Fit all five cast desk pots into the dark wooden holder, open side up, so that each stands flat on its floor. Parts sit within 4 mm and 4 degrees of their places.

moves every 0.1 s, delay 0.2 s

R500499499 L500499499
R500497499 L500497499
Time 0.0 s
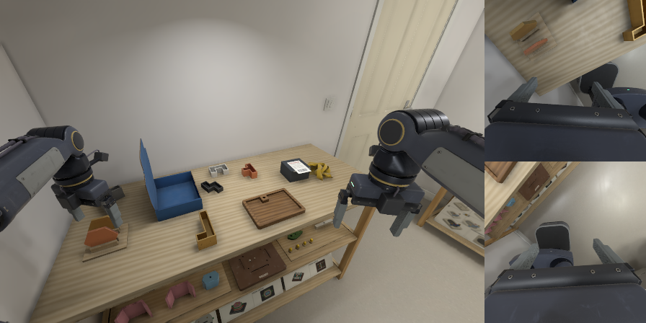C530 R567585323500600500598500481110e581541247 L402599340500600500598500481110e424541265 E511530

R500492499e500493500 L500492499e500493500
R500485498e500484499 L501485499e500484499
R500478498e500478499 L501478498e500478499
R501473499e500477500 L500473498e500477500
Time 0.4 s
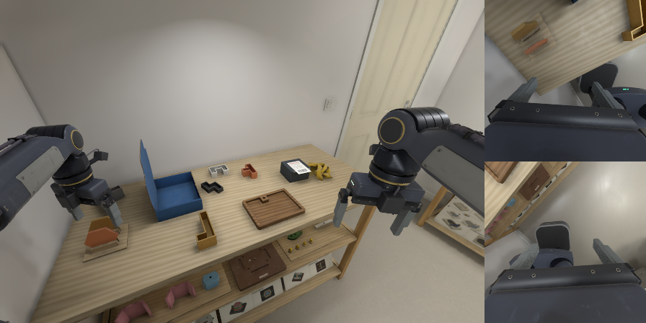C530 R567585323500600499598500481110e581542247 L402598340500600500598500481110e424542265 E511530

R501472499e500477501 L500471499e500477500
R500476499e500478501 L500475499e500478501
R500477499e500478500 L500477499e500478500
R500477498e500479500 L500478499e500479500
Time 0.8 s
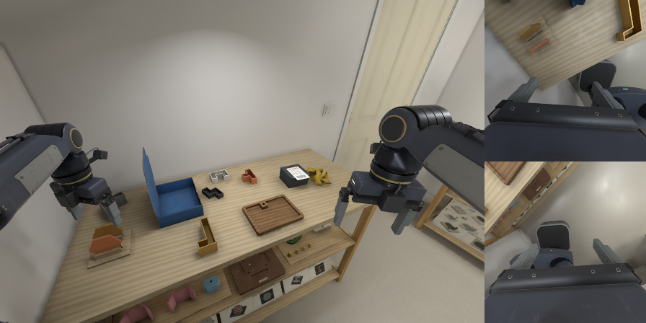C530 R567584323500600499598500481110e581542247 L402597340500600500598500481110e424542265 E511530

R500477498e500479500 L500478499e500479500
R500479498e500479499 L501479499e500479500
R501479499e500478500 L501478499e500478500
R501479499e500478500 L500478498e500478500
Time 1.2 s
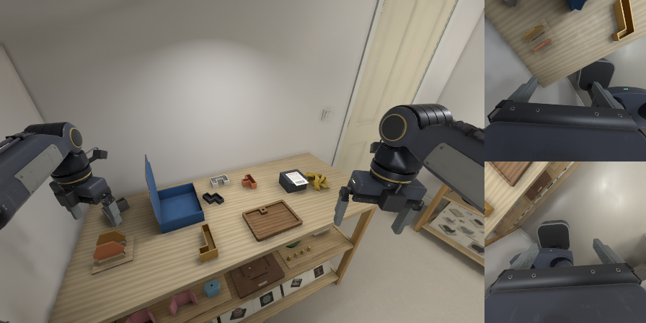C530 R567583323500600499598500481110e581542247 L402597340500600500598500481110e424542265 E511530

R500478499e500478500 L500478498e500478499
R500481498e500478499 L500481498e500478499
R500486498e500481498 L500486499e500481500
hold
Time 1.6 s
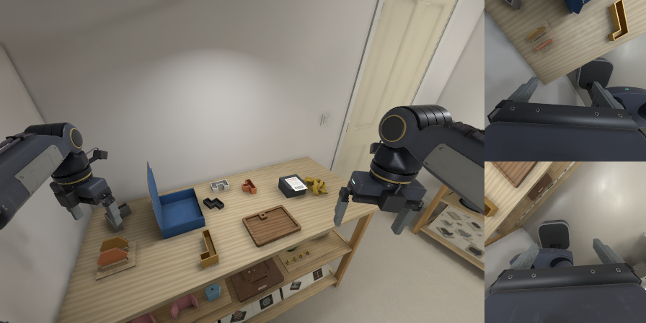C530 R567584323500600499598500481110e581541247 L402597340500600500598500481110e424541265 E511530

hold
hold
hold
hold
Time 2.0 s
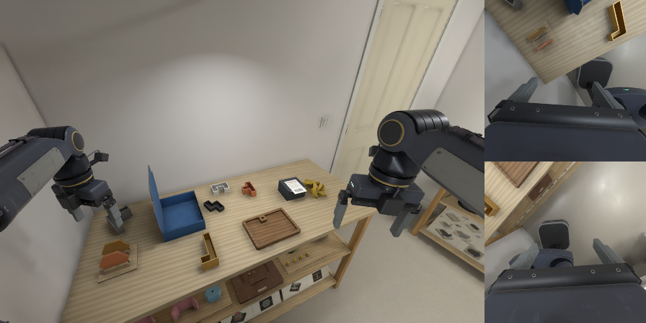C530 R567586323500600499598500481110e581541247 L402599340500600500598500481110e424541265 E511530

B501500499
B504500492
B511501481
B518502467
B526502455
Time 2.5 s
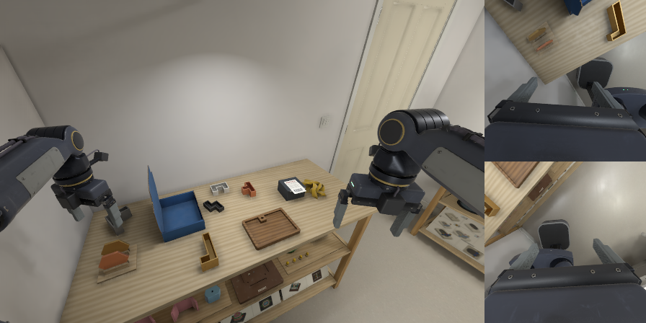C530 R567585323500600500598500481110e581541247 L402599340500600500598500481110e425541266 E511530

L501500501 B531502444
B537502434
B541501426
B544501421
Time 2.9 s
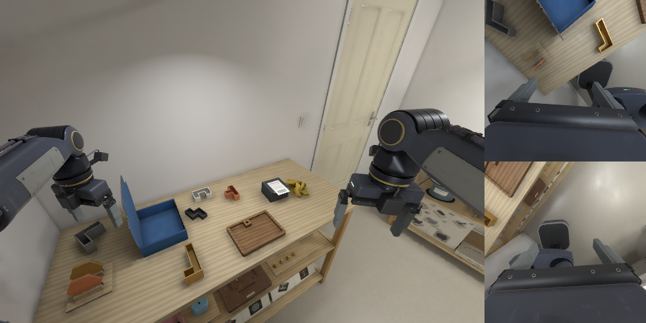C530 R567585323500600500598500481110e581541247 L402599340500600500598500481110e425541266 E511530

B544501420
B545502419
B542502425
B540502428
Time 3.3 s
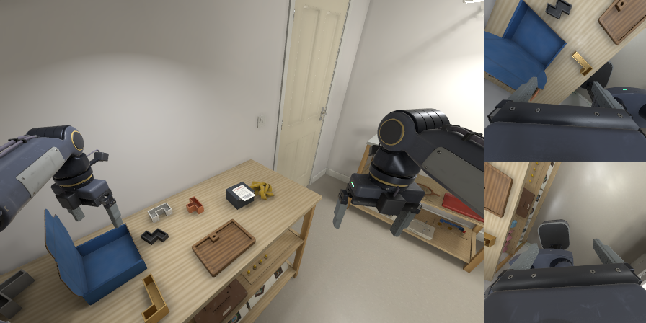C530 R567585323500600499598500481110e582541247 L402599340500600500598500481110e426541270 E511530

B536501436
B531501445
B524501457
B516502470
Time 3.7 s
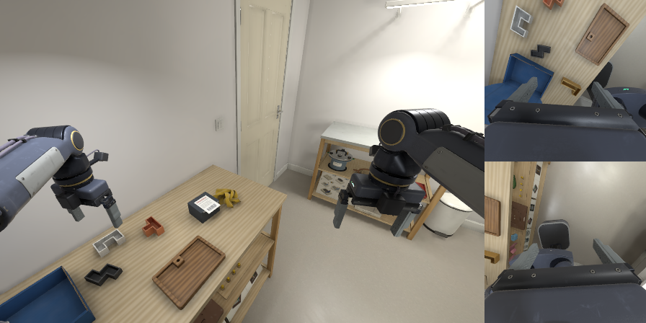C530 R567585323500600499598500481110e581541246 L402599340500600500598500481110e424541265 E511530

B509501484
hold
hold
R501500500
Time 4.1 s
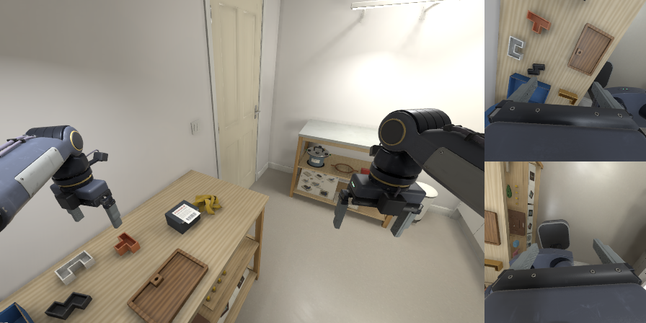C530 R567585322500600499598500481110e581541246 L402599339500600500598500481110e424541264 E511530

hold
hold
hold
hold
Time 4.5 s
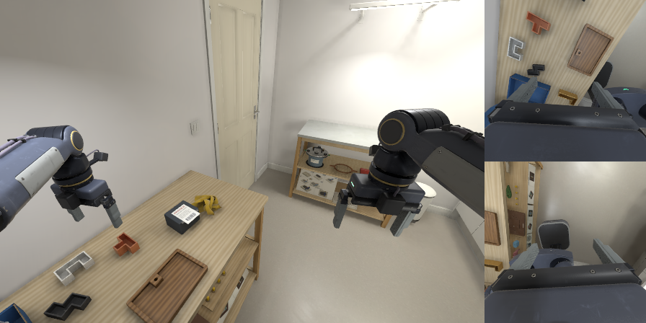C530 R567585323500600499598500481110e581541247 L402599340500600500598500481110e424541265 E511530

E502501
E517506
E544515
E579526
E611537
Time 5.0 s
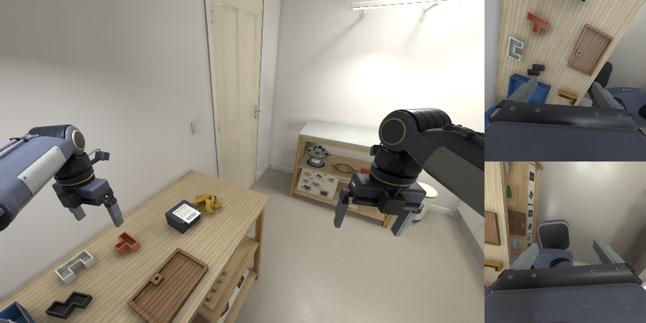C530 R568585323500600499598500481110e581541247 L402598340500600500598500481110e424541265 E511530

E634545
E643549
E639547
E621541
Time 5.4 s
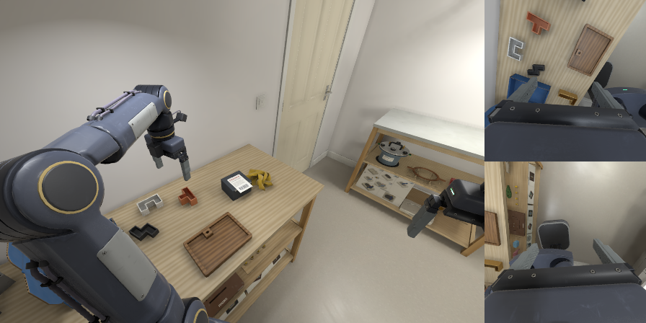C538 R599582290500600500583500444110e582538215 L454596370500600500583500444110e445538292 E534538

E589530
hold
hold
hold
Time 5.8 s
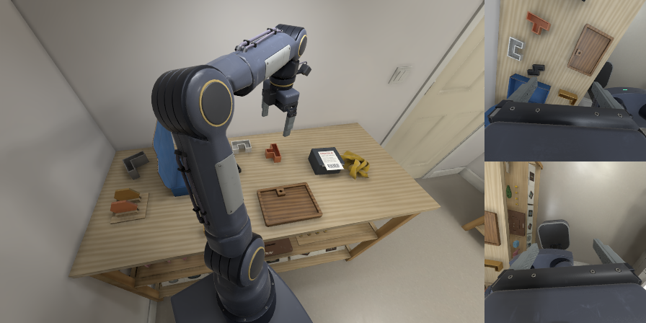C548 R616579232500600500543500410110e563534176 L531592376500600500544500410110e485534313 E564548

hold
hold
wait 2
L495507511500502500460
L492515523500503500460
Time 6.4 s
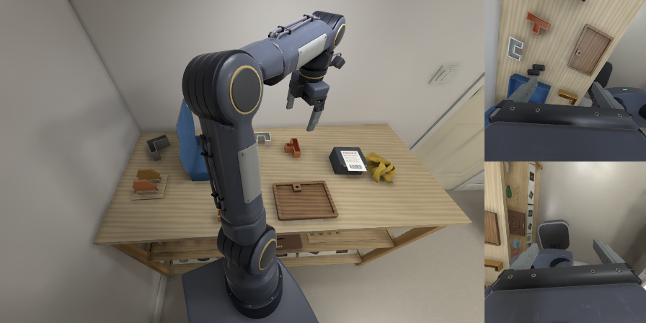C550 R616578223500600500536500407110e559534172 L543591373500600500536500407110e491534314 E569550

L488523536500505500460
L486526541500506500500
L485528545501507500460
L485529546501507500468
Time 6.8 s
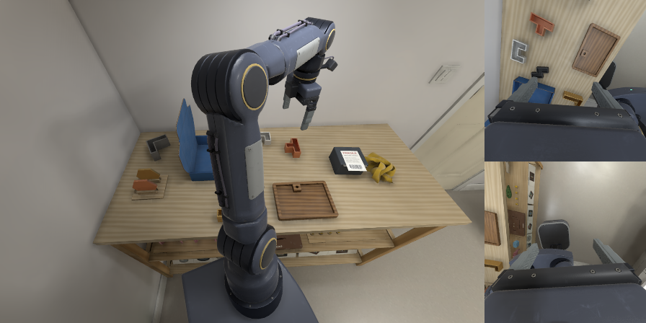C550 R616578223500600500536500407110e559534172 L541597381500600499532499405103e495535319 E569550

L485528544501506500500
L485529545501506500500
L485529545501507499500
L485529546501507499500
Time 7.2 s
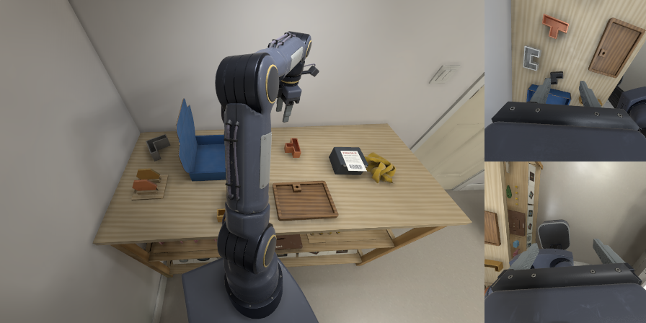C550 R616578223500600500536500407110e558534172 L535609400499600499523500403057e501541330 E569550

L485528544501506500500
L486530543501506500500
L487534540500506500500
L488538538500506500500
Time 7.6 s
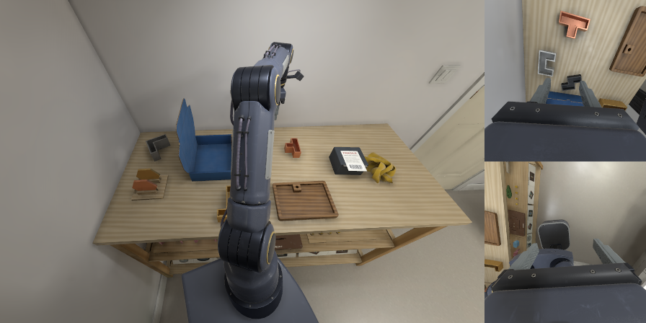C550 R616578223500600500536500407110e558534171 L529621419500600500514500401057e506553345 E569550

L490542532501505500500
L492546526501504500500
L495549518
L497548512501501500500
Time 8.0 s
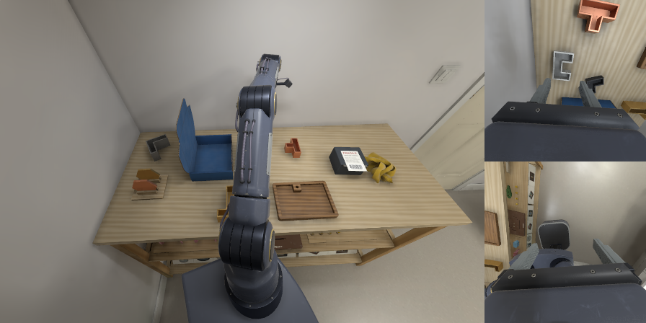C550 R616578223500600500536500407110e558534171 L525635433500600499506499400057e508571359 E569550

L498538506
L499527501
L500513499
hold
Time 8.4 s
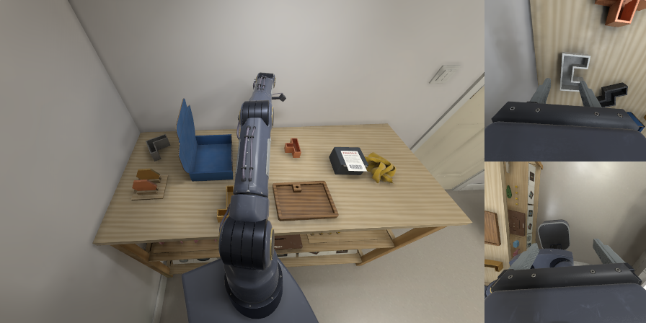C550 R616578223500600500536500407110e558534171 L522657441500600499503499400057e509585365 E569550

hold
hold
hold
hold
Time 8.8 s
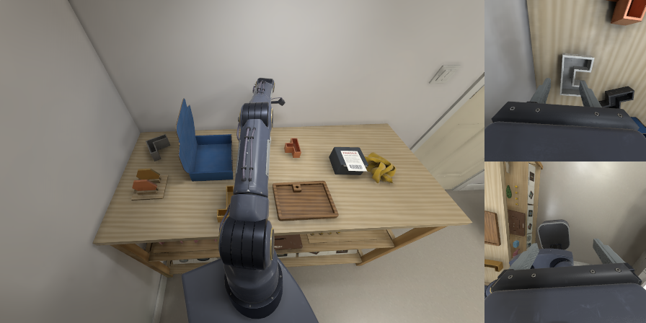C550 R616578223500600500536500407110e558534171 L523661441500600500503500400057e509586365 E569550

hold
L499497498
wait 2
L500499498500501499500
hold
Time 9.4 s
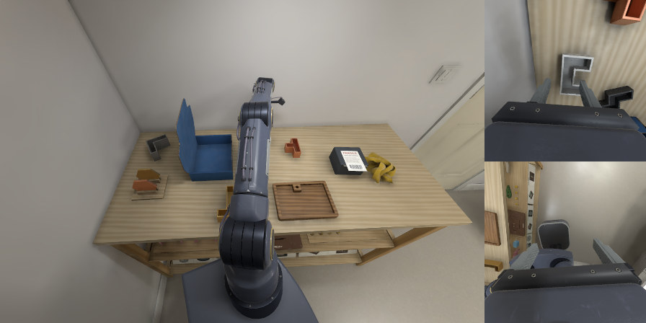C550 R616578223500600500536500407110e558534171 L522660441500600500503500400057e509586365 E569550

L499498498500500500500
L499504497500500500492
L501512495
L501518494
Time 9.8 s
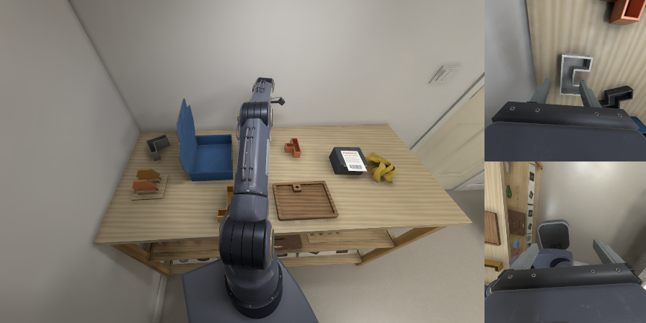C550 R616578223500600500536500407110e558534171 L522660441500600500503500400057e509585365 E569550

L500517495
L499515497
L499515498
L500511499
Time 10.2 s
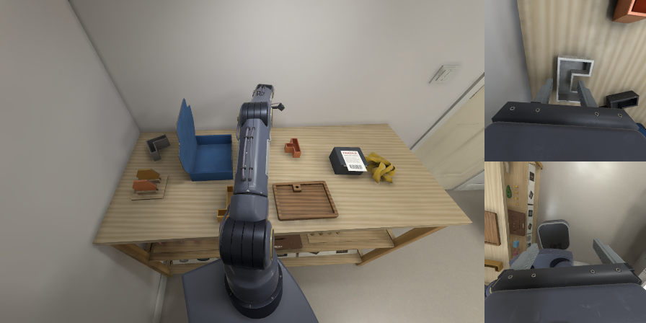C550 R616578223500600500536500407110e558534171 L523667439500600500502500400049e508586365 E569550

hold
hold
L499498499500500500472
hold
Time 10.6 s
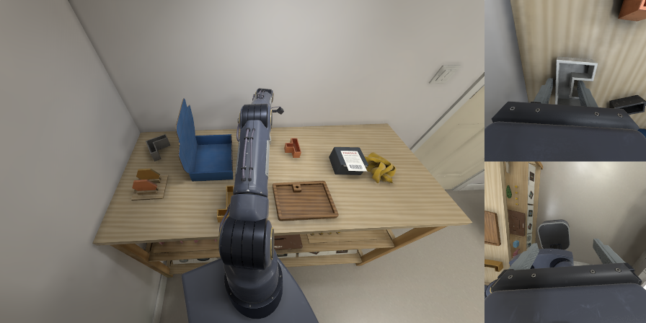C550 R616578223500600500536500407110e558534171 L523671439500600500502500400049e509588366 E569550

hold
hold
hold
hold
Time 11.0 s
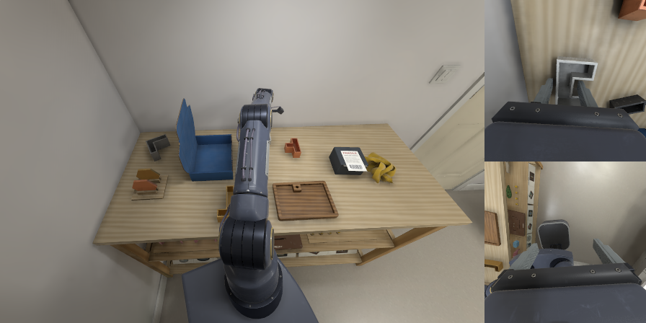C550 R616578223500600500536500407110e558534171 L523671439500600500502500400049e509588366 E569550

hold
hold
L501484493501498500500
L503470486501494500500
L508465470500487500500
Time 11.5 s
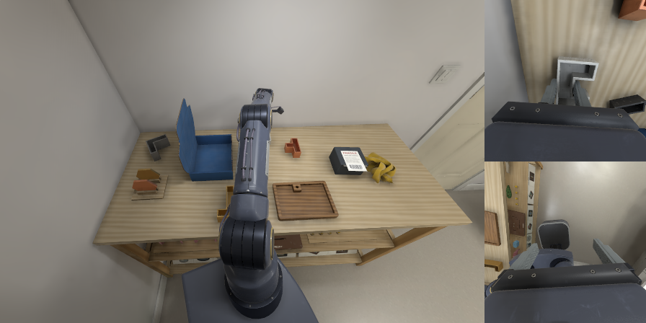C550 R616578223500600500536500407110e558534171 L523671439500600500502500400032e509588366 E569550

L511475455499480500500
L512485446500476500500
L513491443500474500500
L514495442499474500500
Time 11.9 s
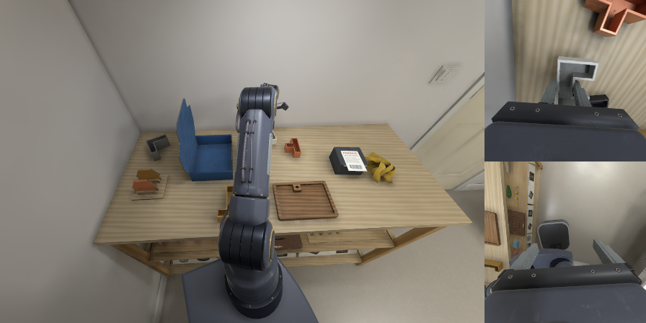C550 R616578223500600500536500407110e558534171 L526660426500600501524501403032e509571358 E569550

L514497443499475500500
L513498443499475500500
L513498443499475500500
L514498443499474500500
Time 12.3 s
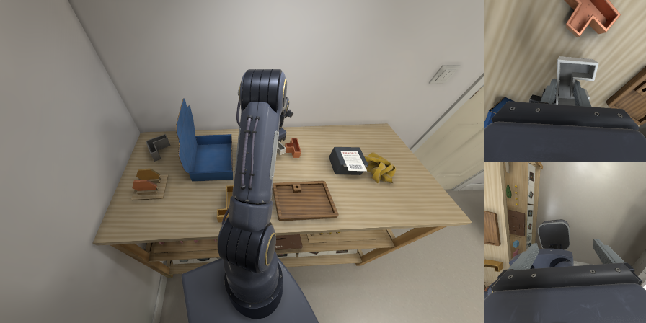C550 R616578223500600500536500407110e558534171 L532659402500600501557501418032e510554345 E569550

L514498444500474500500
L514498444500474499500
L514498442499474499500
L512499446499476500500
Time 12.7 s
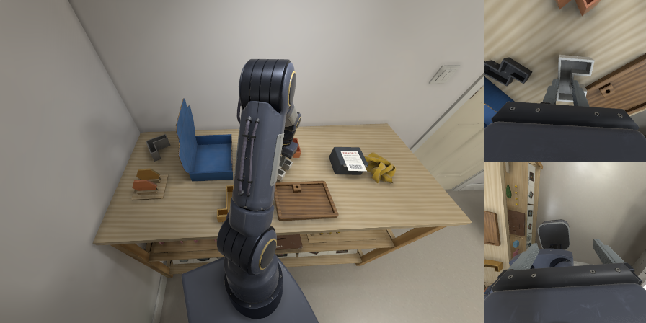C550 R616578223500600500536500407110e558534172 L538658380500600501583501444021e510544334 E569550

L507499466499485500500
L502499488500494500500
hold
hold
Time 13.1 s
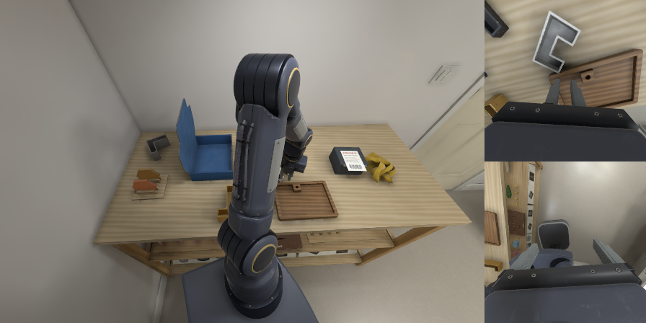C550 R616578223500600500536500407110e558534172 L542658363500600501595500468021e508539326 E569550

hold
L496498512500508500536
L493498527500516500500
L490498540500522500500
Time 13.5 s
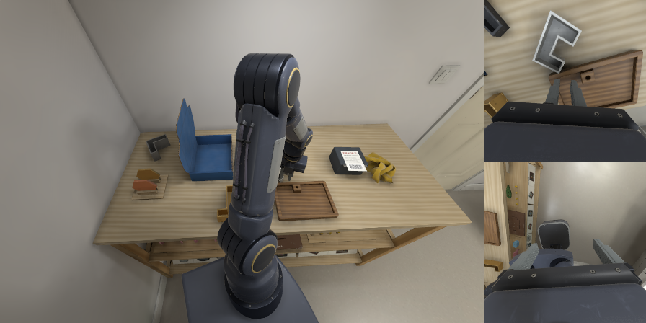C550 R616578223500600500536500407110e558534172 L542658362500600501595500469021e508539325 E569550

L490500543500524500500
L491505534500520500500
L494509522500514500500
L497507511
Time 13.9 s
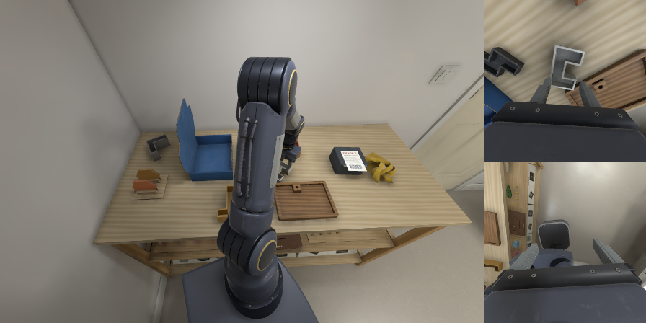C550 R616578223500600500536500407110e558534172 L539658379500600500581500441057e509542331 E569550

hold
hold
hold
hold
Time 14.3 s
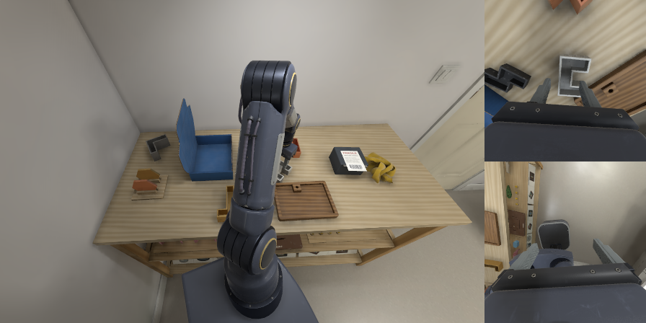C550 R616578223500600500536500407110e558534171 L538661383500600500575500434057e511545336 E569550

hold
hold
L499500499
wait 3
L499508499500501500492
L499517498
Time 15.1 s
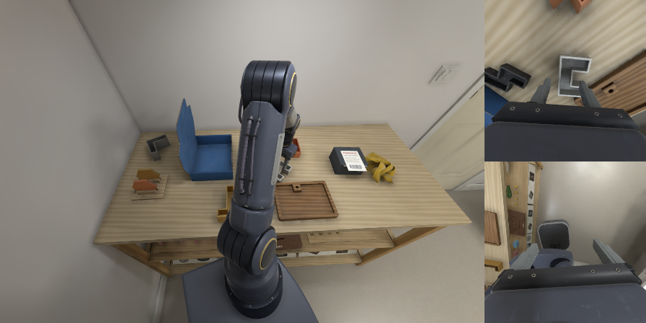C550 R616578223500600500536500407110e558534172 L538661383500600500576500434057e511545336 E569550

L499520498500501500500
L500516499
L500515499
L499513499
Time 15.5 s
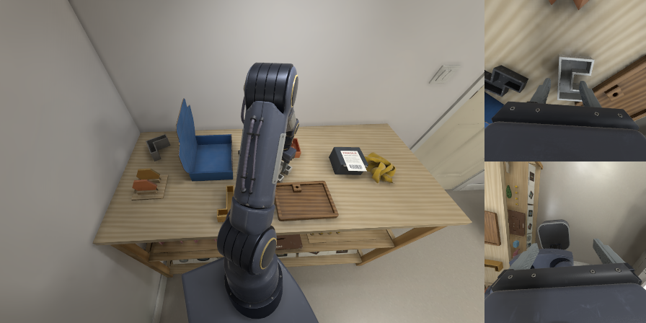C550 R616578223500600500536500407110e558534171 L538666383500600500575500434056e513548338 E569550

L499508499
L499502499
hold
L499499499500500500472
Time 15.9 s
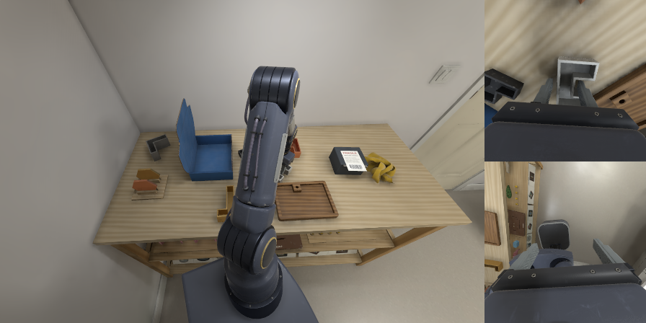C550 R616578223500600500536500407110e558534171 L538672383500600500575500434049e515550341 E569550

hold
hold
hold
hold
hold
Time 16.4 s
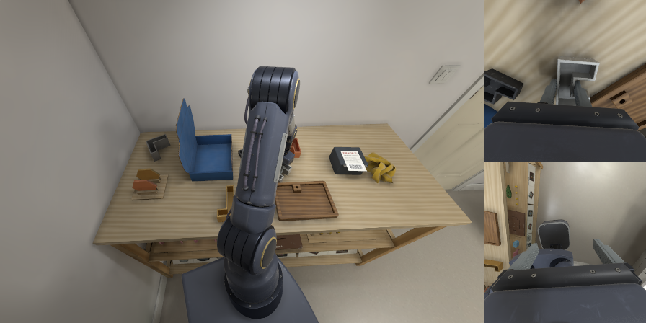C550 R616578223500600500536500407110e558534172 L538672383500600500575500434032e515551341 E569550

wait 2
L500485499
L500471496500499500500
L503467483500492500500
L507474467500483500500
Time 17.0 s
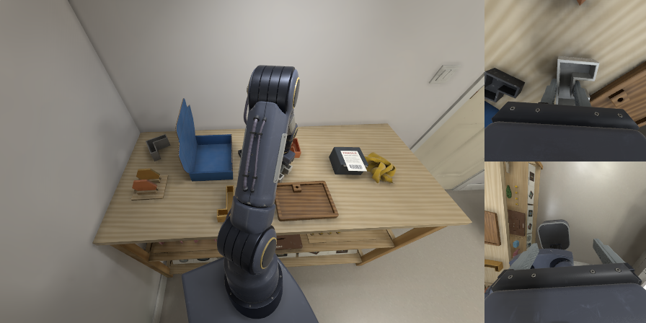C550 R616578223500600500536500407110e558534171 L538668382500600500575500434032e514550340 E569550

L511483456500478500500
L512490451500475500500
L512496450500474500500
L511499451499474500500
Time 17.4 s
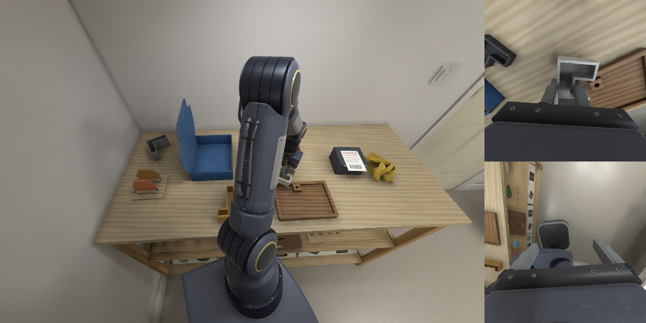C550 R616578223500600500536500407110e558534172 L541659369500600500589500454032e510541330 E569550

L511500451499475499500
L510502453500476499500
L508506463500481500500
L505509475499487500500
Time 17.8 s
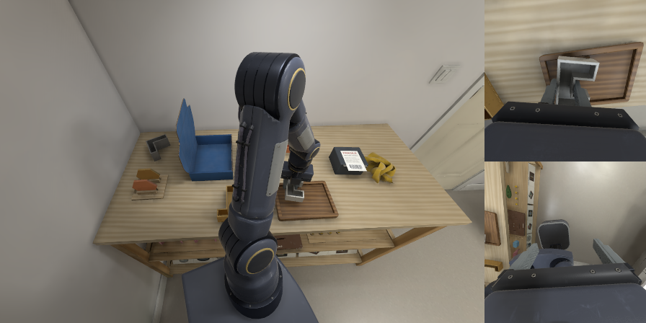C550 R616578223500600500536500407110e558534172 L546659349500600500599500488032e509537322 E569550

L502506488499493500500
L500502495
hold
hold
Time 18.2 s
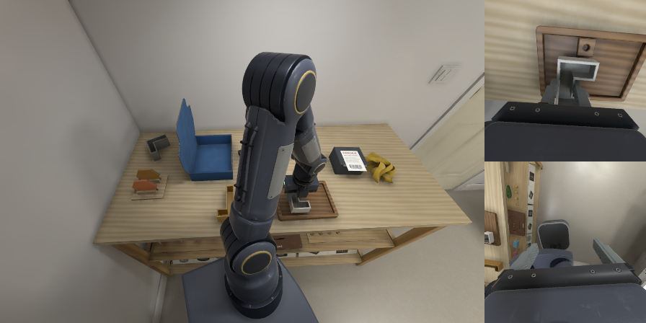C550 R616578223499600500536500407110e558534172 L548662340500600500600500505032e512537320 E569550

hold
L500499500
L501500500501499499500
L501502500
L500504499501500500500
L499505499
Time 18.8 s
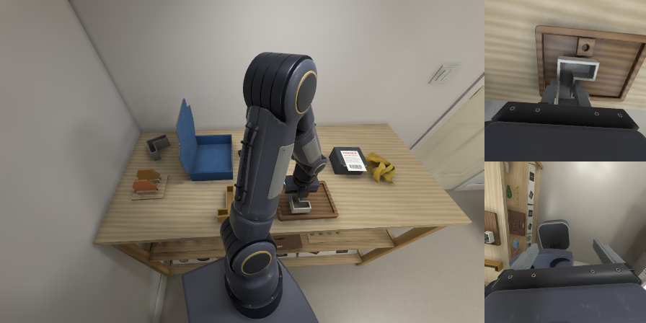C550 R616578223500600500536500407110e558534172 L548662340500600500600500505032e513537320 E569550

L500505499
L499505499
L499505499
L499505500
